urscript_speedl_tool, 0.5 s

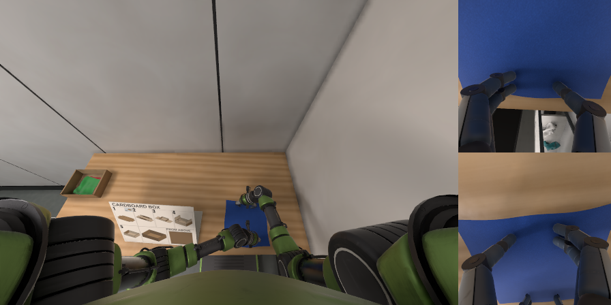R 106 1004 271, 1 100 0, 100 -1 -2, 59, tips 0 -39 145, 12 38 147, -12 37 147. L 105 1003 76, 0 100 0, 100 0 -2, 59, tips 0 38 146, 12 -38 147, -12 -37 147. Base. Camera 1020, 0 83 56, 100 0 0

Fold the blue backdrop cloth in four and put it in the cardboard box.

speedl(in_tool([0.000, -0.001, 0.000, 0.00, 0.00, 0.00]), a=5) # right
rq_move(168) # right
set_thumb([0.000, 0.009, 0.000]) # right
set_index([0.000, -0.009, 0.000]) # right
set_middle([0.000, -0.009, 0.000]) # right
speedl(in_tool([0.000, 0.000, 0.000, 0.00, 0.00, 0.00]), a=5) # left
rq_move(170) # left
set_thumb([0.000, -0.011, -0.002]) # left
set_index([0.000, 0.007, 0.000]) # left
set_middle([0.000, 0.011, -0.002]) # left
set_base([0.000, 0.000, 0.000])
